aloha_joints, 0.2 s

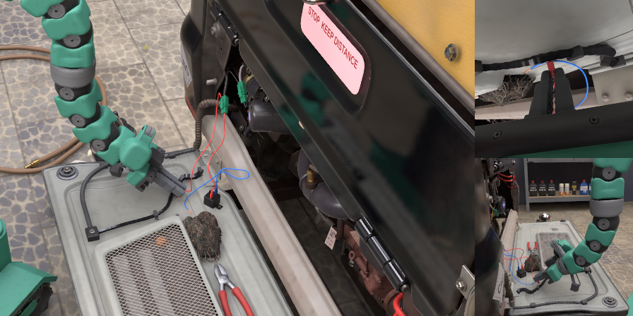R joints 14 29 22 24 18 -20 -1, 431 -477 30, 21 -79 -58, 97 26 0, 5. Torso joints 70. Camera -773 -1098 1242, 72 29 -63, 42 -91 6
[0.247, 0.503, 0.385, 0.420, 0.307, -0.342, -0.020, 0.04, 0.070]

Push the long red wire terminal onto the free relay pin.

[0.243, 0.505, 0.385, 0.422, 0.308, -0.346, -0.012, 0.05, 0.070]
